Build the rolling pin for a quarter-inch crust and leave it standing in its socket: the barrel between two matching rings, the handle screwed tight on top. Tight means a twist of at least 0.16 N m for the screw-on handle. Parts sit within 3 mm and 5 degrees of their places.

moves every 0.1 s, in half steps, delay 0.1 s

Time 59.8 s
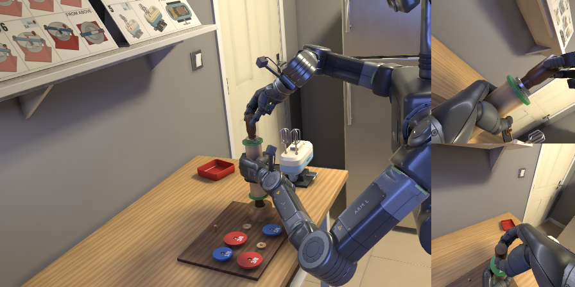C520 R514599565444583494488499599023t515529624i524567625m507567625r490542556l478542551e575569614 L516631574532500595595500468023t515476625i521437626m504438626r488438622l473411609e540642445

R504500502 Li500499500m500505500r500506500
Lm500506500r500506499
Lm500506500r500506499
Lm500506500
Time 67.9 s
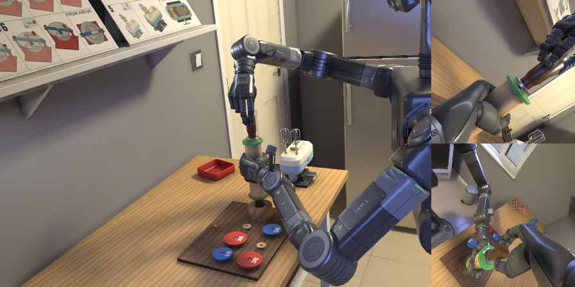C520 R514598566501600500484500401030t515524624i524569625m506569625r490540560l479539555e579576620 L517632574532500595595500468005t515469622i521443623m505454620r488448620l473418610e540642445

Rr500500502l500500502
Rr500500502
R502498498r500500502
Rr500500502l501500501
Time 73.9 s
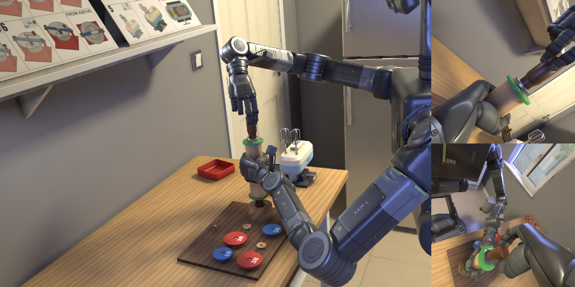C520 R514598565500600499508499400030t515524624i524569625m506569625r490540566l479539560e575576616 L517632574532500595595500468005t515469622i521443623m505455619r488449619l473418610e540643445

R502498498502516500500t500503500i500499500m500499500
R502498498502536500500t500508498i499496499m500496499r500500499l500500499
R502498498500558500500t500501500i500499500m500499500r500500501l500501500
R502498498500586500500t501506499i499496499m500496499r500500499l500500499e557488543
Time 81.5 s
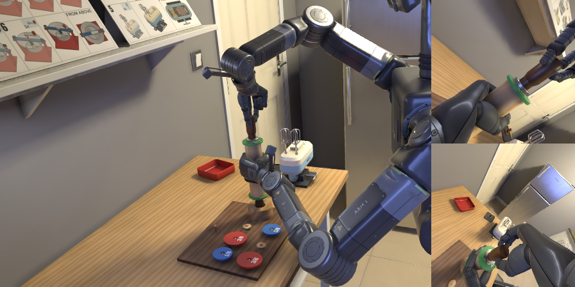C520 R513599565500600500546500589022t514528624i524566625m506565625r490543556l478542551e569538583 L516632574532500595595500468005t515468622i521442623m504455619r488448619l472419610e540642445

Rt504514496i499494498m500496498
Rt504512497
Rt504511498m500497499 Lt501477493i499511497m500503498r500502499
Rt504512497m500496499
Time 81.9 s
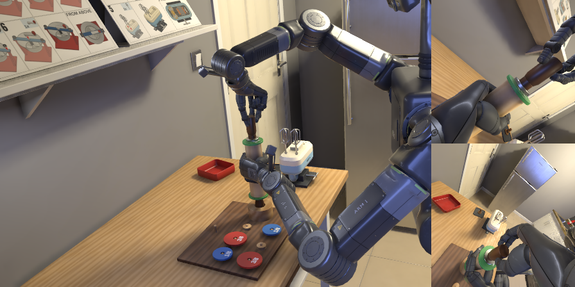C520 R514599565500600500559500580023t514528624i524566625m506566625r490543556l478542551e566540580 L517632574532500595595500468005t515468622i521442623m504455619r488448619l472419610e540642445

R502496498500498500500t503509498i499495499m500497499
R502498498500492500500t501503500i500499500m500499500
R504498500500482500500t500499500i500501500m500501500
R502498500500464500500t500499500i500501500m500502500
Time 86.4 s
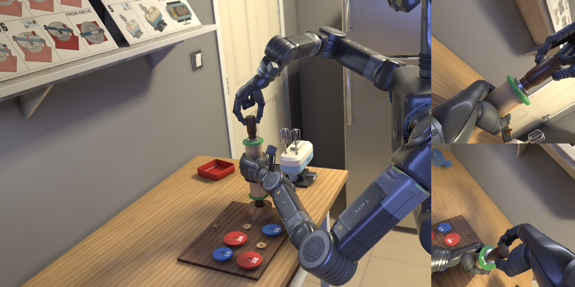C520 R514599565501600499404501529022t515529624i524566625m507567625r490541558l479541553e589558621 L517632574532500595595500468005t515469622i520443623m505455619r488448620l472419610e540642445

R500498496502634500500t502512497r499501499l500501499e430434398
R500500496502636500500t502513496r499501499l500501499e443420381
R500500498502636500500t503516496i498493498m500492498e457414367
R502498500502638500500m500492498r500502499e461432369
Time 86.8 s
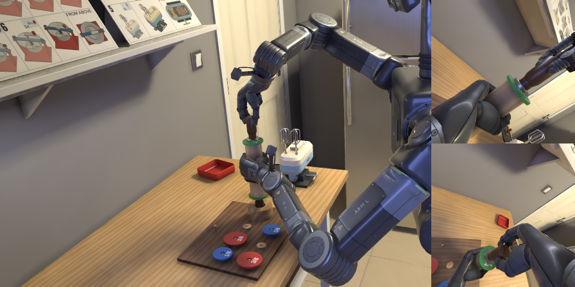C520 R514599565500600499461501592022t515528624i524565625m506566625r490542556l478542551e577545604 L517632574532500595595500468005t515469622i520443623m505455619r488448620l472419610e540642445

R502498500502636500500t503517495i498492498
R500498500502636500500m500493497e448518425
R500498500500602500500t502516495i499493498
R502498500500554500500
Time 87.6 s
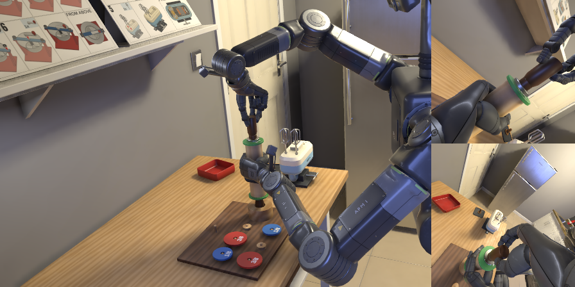C520 R514599565500600500559500581023t516528624i524565625m506566625r490543556l478542551e566540581 L517632574532500595595501468005t515469622i520443623m505455619r488448620l472419610e540642445

Rm500493497
R502498500t502516496
hold
hold
R502498502
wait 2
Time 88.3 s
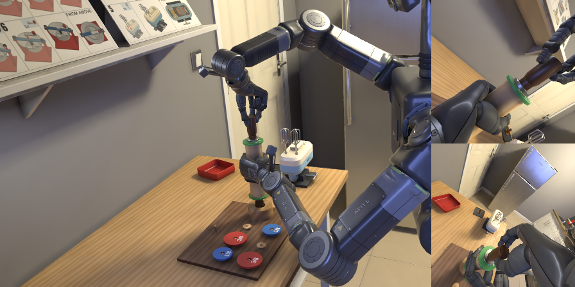C520 R514599565500600500559500580023t515528624i524565625m506566625r490543556l478542551e566540581 L517632574532500595595500468005t515469622i520443623m505455619r488448620l472419610e540642445

hold
R504498500500494500500t501511498i499495499m500496499
R504498500500484500500t500503500i500499500m500499500 Lt500476492i500510497r501505498
R502498500500464500500t500499500i500501500m500501500
R502498500500442500500i500501500m500502500
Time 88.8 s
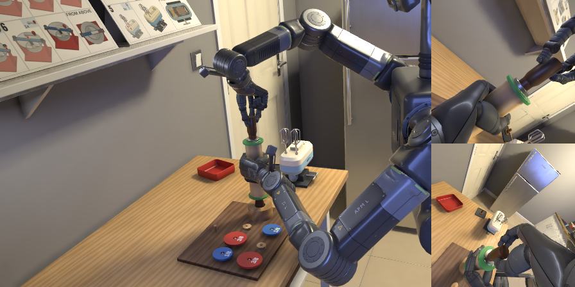C520 R514599565500600500554500584024t516526625i524566625m506566625r490543556l478542551e566540581 L517632574532500595595500468005t515469622i521443623m505455619r488448620l472419610e540642445

R502500500500410500500t499499500i500502500m500502500e537476537
R502498500500384500500t499499500i500502500m500502500
R504498500500370500500i500502500e562480574
R504496500500366500500t499500499
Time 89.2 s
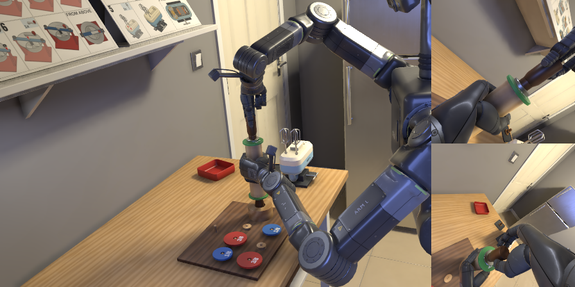C520 R514599565501600500495500600029t516524625i524568625m506568625r490543556l478542551e572536588 L517632574532500595595500468005t515469622i521443623m505455619r488448620l472419610e540642445

R502498498500364502500
R500498498498364502500t500501499e573532608
R502498498498366500500
R502496498500372500500r500499502l500499501
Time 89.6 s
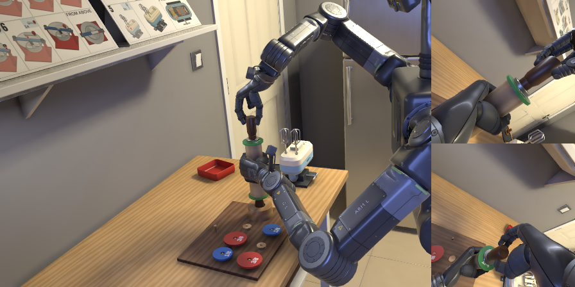C520 R514599565501600500419501559029t515524624i524569625m506569625r490543556l478542551e585538606 L517632574532500595595500468005t515469622i521443623m505455619r488448620l472419610e540642445

R502498498500380502500l500500503e554568579
R500498500498390502500r500497503l501498505
R500498500498394502500r500498503
R498496498498396500500e499574534
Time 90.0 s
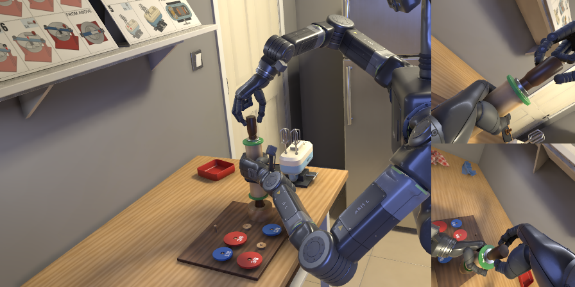C520 R514599565501600501401501485029t515524624i524569625m506569625r490541558l478541555e595550621 L517632574532500595595500468005t515469622i521443623m505455619r488448620l472419610e540642445

R498496496498396500500r500500502e475592523
R498498496498390500500e450612509
R500500500498384500500r500500502l500500501e434600488
R500500500498376500500r500500502l500500502
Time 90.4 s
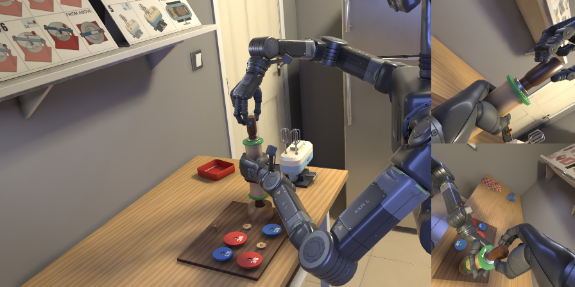C520 R514599565500600501435501424029t515524624i524569625m506569625r490541561l479540556e592566626 L517632574532500595595500468005t515469622i521443623m505455619r488448620l472419610e540642445

R500498498498372500500r500500502
R500498494498394500500r500500502
R502498494500438500500r500500502l500499501
hold
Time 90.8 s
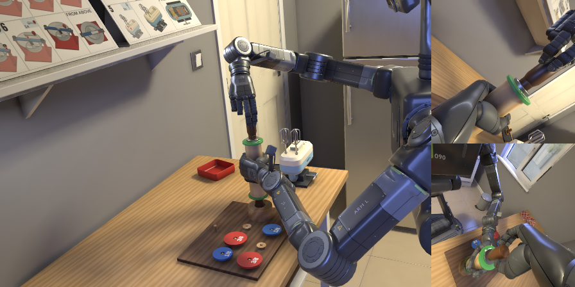C520 R514599565500600499504499400029t515524624i524569625m506569625r490540563l478540558e577576618 L516632574532500595595500468005t515469622i521443623m505455619r488448620l472419610e540642445

Rr500500502
Rr500500501
hold
hold
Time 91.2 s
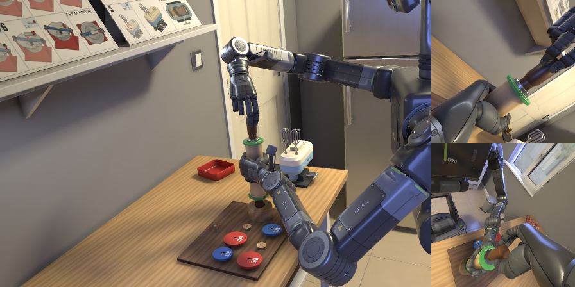C520 R514599565500600500508500400029t515524624i524569625m506569625r490540565l478539559e575576616 L517632574532500595595500468005t515469622i521443623m505455619r488448620l472419610e540642445

R498498496
R498498496
Ri500501500
R500498496
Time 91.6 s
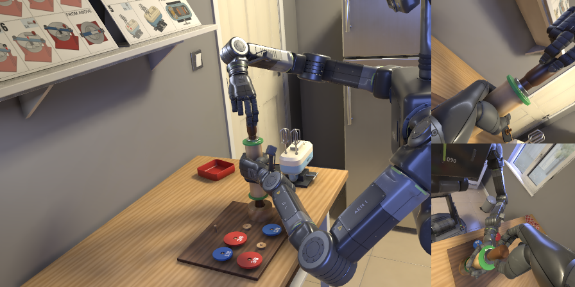C520 R514599565500600500508500400029t515524624i524569625m506569625r490540565l478539559e575576616 L517632574532500595595500468005t515469622i521443623m505455619r488448620l472419610e540642445

Rr500500501
Rl501500501
Rt500501500i500498500m500498500
R502498496500506500500t500504500i500495500m500495500
R502498496500514500500
R502498496500534500500t500500501
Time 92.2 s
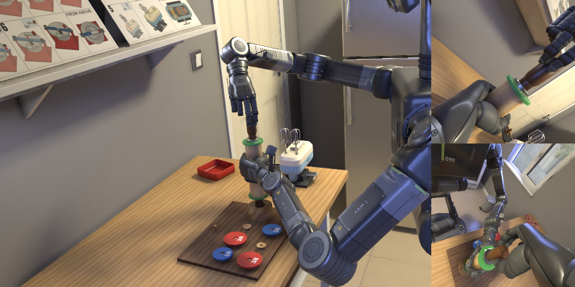C520 R514599565500600500506500400026t515526624i524567625m506566625r490540566l479539560e575576616 L517632574532500595595500468005t515469622i521443623m505455619r488448620l472419610e540642445

R502498498500554500500t500505499m500499499r500500499l500500499
R502500498502584500500t501512497i499496499m500496498r500500497l500500498e557490543 Lt501476492r501506497
R502498498500604500500t502518495i499494498m500494497l501500497
R504498498500614502500t503515496i499493498r500500497e571460540
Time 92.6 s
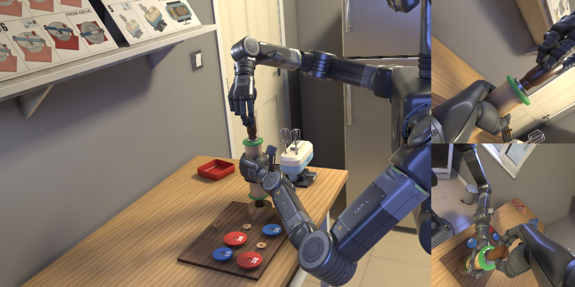C520 R513599565501600501473501404024t514527624i524566626m506565625r490540565l479539559e581576621 L517632574532500595595500468005t515469622i521443623m505455619r488448620l472419610e540642445

R502498496500612502500t503516496i498491498m500492498r500500497l501501497
R502496496500610502500m500492498r500500497 Lr500504498
R500496494500608500500t504516496r500500497l500500498e516452496
R500498496500608500500t504516496r500500497l500500498
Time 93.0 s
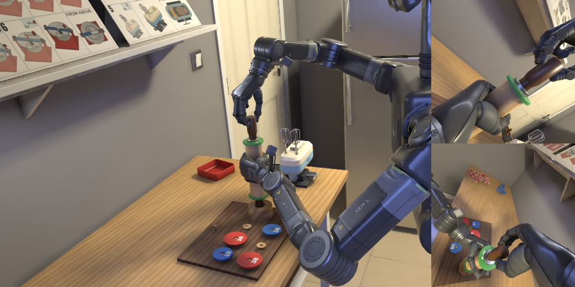C520 R514599565500600501416501447022t514527624i524566626m506564625r490540561l479540555e592568626 L517632574532500595595500468005t515469622i521443623m505455619r488449619l472419610e540642445

R500498496500612500500t504514497i499492498m500494498l500500498
R500498496500618500500t503513497i499493498r500501497l500501498
R500498496502626500500t503512497m500495498l500501498e442436433
R500498496502630500500t503511497i499494498m500496498e434430414
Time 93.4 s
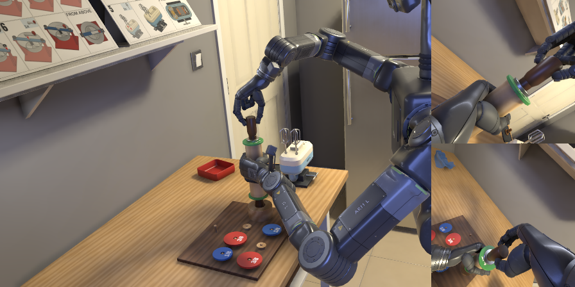C520 R514599565500600499404501527023t515527624i524566626m506564625r490541558l479540553e589559622 L517632574532500595595500468005t515469622i521443623m505455619r488449619l472419610e540642445

R500498496502634500500t503510498r499501499l500501499e430434400
R500500496502636498500m500496499e439424382
R502500496502638496500t503512497r499501499e455408363
R502498498502638498500t503514496i499493498m499495498r500502499e459426365 Lr500503499
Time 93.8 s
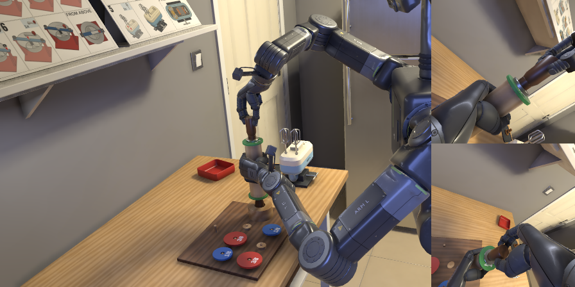C520 R514599565500600499459501591023t515527624i524566625m506564625r490542557l478541551e577546605 L516632574532500595595500468005t515469622i521443623m505455619r488449619l472419610e540642445

R502498498502636498500m499494498
R500498500502636498500e446518421
R500498500502610498500t503515496i499492498m500494498
R502498498500562498500t504516496
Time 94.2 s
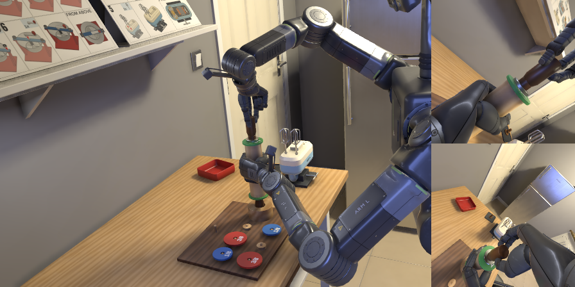C520 R513599565500600500545500589022t515527624i524565625m505564625r490543556l478541551e568539584 L516632574532500595595500468005t515469622i521443623m505455619r487449619l472419610e540642445

hold
hold
R504498498500500500500t503515496
hold
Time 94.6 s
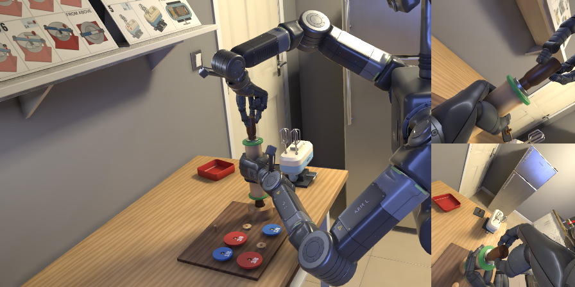C520 R514599565500600500559500581022t515527624i524566625m506564625r490543556l478541551e566541581 L517632574532500595595500468005t515469622i521443623m505455619r487449619l472419610e540642445

Rt503514496
R500498500m500495498
hold
R502498500500496500500t501507498i499496499m500497499
R502498498500490500500t500501500i500500501m500499500
R502498498500476500500t500499500i500501500m500501500
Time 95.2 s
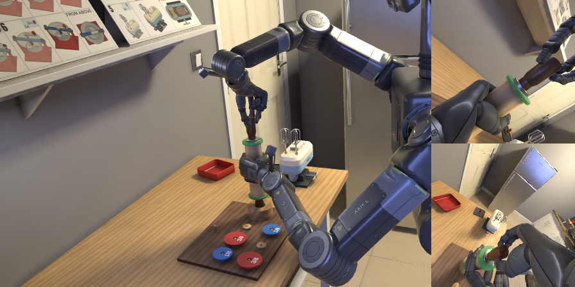C520 R514599565500600500559500581023t515527624i524566625m506564625r490543556l478541551e566541581 L516632574532500595595500468005t515469622i521443623m505455619r487449619l472419610e540642445

R502498500500456500500t500499500i500502500m500502500
R502498500500426500500t500498500i500502499m500503500e529478529
R502498500500396500500
R502496500500376500500e556476567
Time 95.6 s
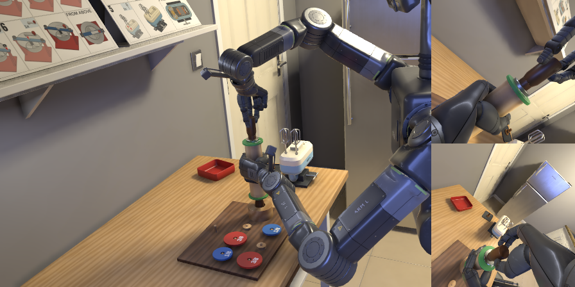C520 R514600565500600500534500594027t515525624i524568626m506566625r490543556l478541551e568539584 L516632574532500595595500468005t515469622i521443623m505455619r487449619l472419610e540642445

R502498500500368500500i500501500m500501500r500499501l500499501
R502498500500366500500m500501500r500499502e570504596
R502498498498366500500m500501500r500498502
R504496498498368500500r500499504l500500502e573540606
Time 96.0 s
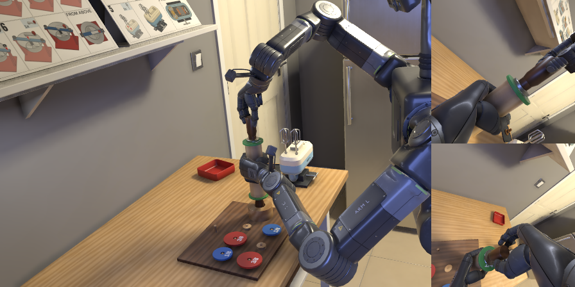C520 R514599565501600500462500592029t515524624i524569625m506568625r490543556l478541552e580537598 L517632574532500595595500468005t515469622i521443623m505455619r487449619l472419610e540642445

R502498498498368500500m500501500l501499505
R502498500500376502500r500499503e560562587
R500498500498386502500r500500502l500500503
R500498500498394500500r500500502l500500502
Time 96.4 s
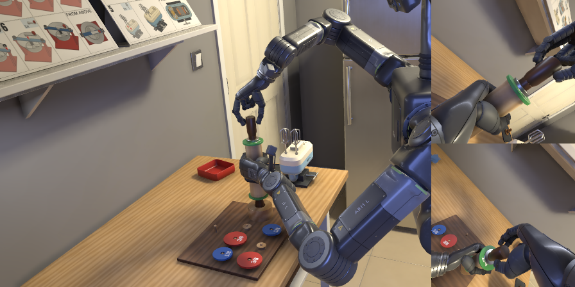C520 R514599564501600500404501529030t515524624i524569625m506569625r490541561l478540555e592546617 L517632574532500595595500468005t515469622i521443623m505455619r487449619l472419610e540642445

R500500498498398500500r500500502l500500502
R498498498498396500500r500500502e489580528
R498498498498396500500r500500502e466602517
R500500498498388500500r500500502l501500501e440612499
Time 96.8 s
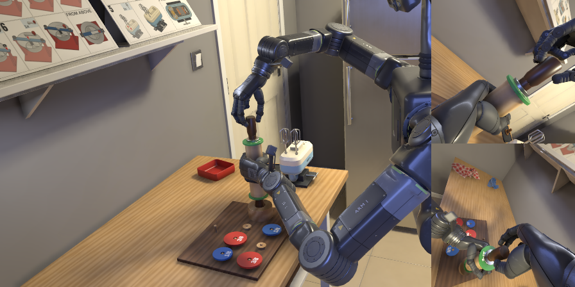C520 R514599565500600501412500452030t515524624i524569625m506569625r490541563l478540558e595558625 L517632574532500595595500468005t515469622i521443623m505455619r487449619l472419610e540642445

R500502500500380498500
R500500498500374498500
R500498496500376500500r500499501
R502498494498412500500
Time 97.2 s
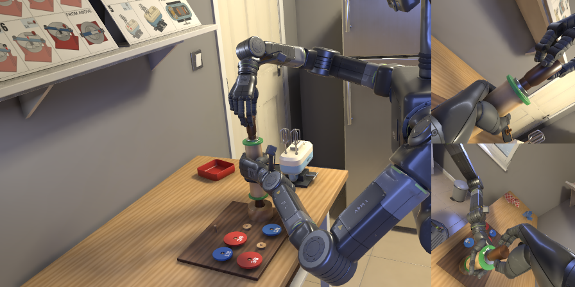C520 R514599565500600501470501405030t515524624i524569625m506569625r490541565l479540559e583574622 L517632574532500595595500468005t515469622i521443623m505455619r487449619l472419610e540642445

hold
hold
hold
hold
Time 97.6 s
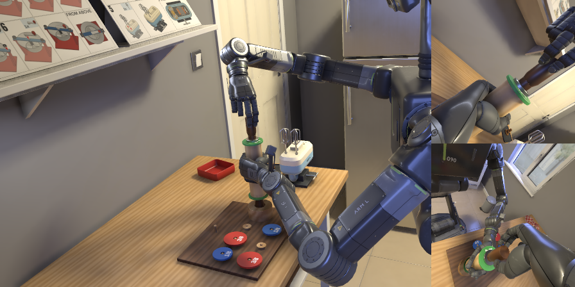C520 R514599565500600499508499400030t515524624i524569625m506569625r490540566l479540559e575576616 L517632574532500595595500468005t515469622i521443623m505455619r487449619l472419610e540642445

hold
R500498496
hold
Rt500501500i499499500m501499500
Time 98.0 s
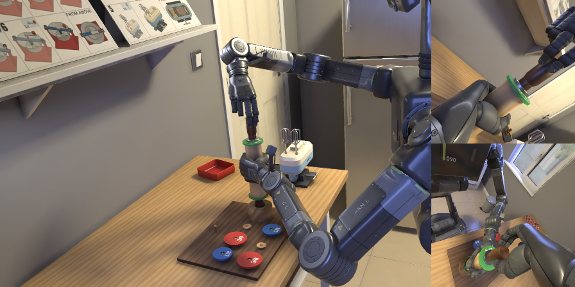C520 R514599565500600500508500400030t515524624i524569625m506569625r490540566l479540559e575576616 L517632574532500595595500468005t515469622i521443623m505455619r487449619l472419610e540642445

R502496498500504500500i499500500m501500500
R500498500500512500500t500505499i499498499m500498499r500500499
R500498500500530500500t500503500i500497500m500497500r500501500
R500498500500550500500t500502500i500499500m500499500
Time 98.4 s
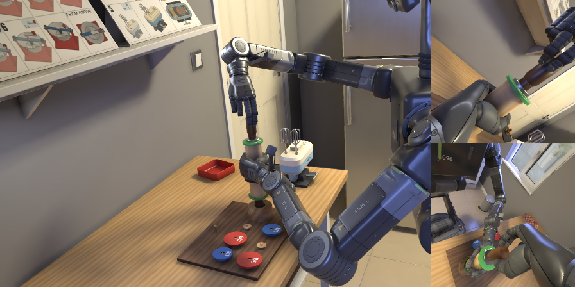C520 R513599565500600500503500400027t515526624i523568625m506568625r490540566l479540559e575576616 L517632574532500595595500468005t515469622i521443623m505455619r487449619l472419610e540642445

R502498498500576500500t500505499i500498500m500498500r500500499l500500499
R502498498500602500500t501510498i500497499m500497499r500500497l500500497e565486546
R502498498500614500500i500496499m500496499e571466542
R502496496500612500500t502510498i499494499m500495499r500500497
